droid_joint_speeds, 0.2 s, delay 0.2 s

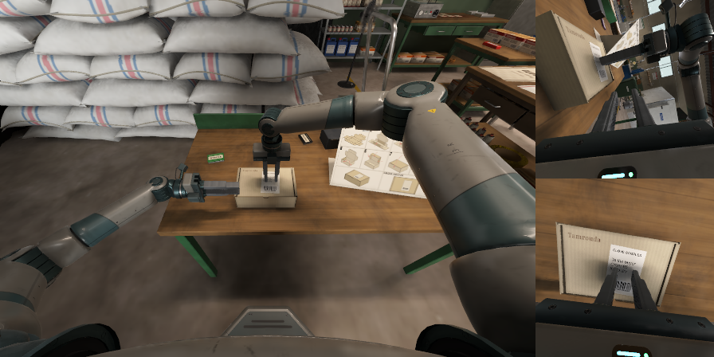R joints 92 12 -111 84 94 -70 70, 635 -11 101, 0 0 -100, 1 -100 0, 30. L joints 30 50 -50 98 143 -48 -11, 543 116 149, 8 -99 -8, -13 -9 99, 30. Torso joints 753. Base. Head 0 49. Camera 133 2 676, 66 0 -75, 0 -100 0

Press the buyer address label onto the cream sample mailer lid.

[0.06, 0.00, 0.02, 0.03, 0.05, -0.04, 0.01, 0.77, 0.00, -0.01, 0.00, -0.01, 0.00, -0.01, -0.01, 0.77, 0.004, 0.000, 0.000, 0.00, 0.00, 0.00]
